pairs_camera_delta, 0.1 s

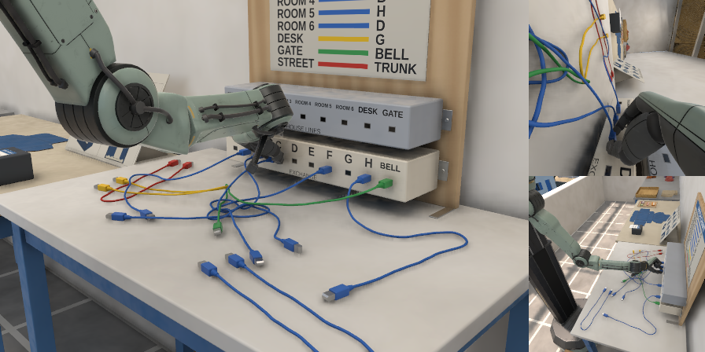R 19 -45 1213, 48 41 77, -72 -32 62, 4, tips 21 41 148, 22 74 150, 8 54 76, -14 51 67. Base. Camera 366, -2 -96 -27

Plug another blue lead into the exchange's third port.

position x=-6 y=-10 z=-8 grip=+11 thumb thumb_x=-1 thumb_y=-10 thumb_z=+0 index index_x=-1 index_y=+8 index_z=+0 middle middle_x=+0 middle_y=-1 middle_z=+5 ring ring_x=+0 ring_y=-1 ring_z=+5 | base forward=+0 left=+0 turn_left=+0.0
